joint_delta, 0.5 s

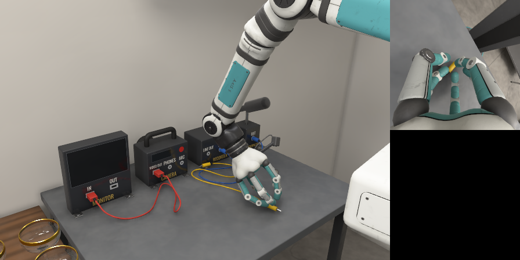R joints 8 70 81 162 -68 95, 472 -129 37, -63 -20 -75, -6 98 -21, 35, tips 0 -29 146, 12 -4 146, 15 21 147, -13 18 147, -21 -7 146. Torso joints 811. Base. Camera 34 603 573, 66 -65 -38, -70 -71 1

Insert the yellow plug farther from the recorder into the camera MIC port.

R504514499498511504501t500500500i500500500m501500500r499500501l499501501 B500500500
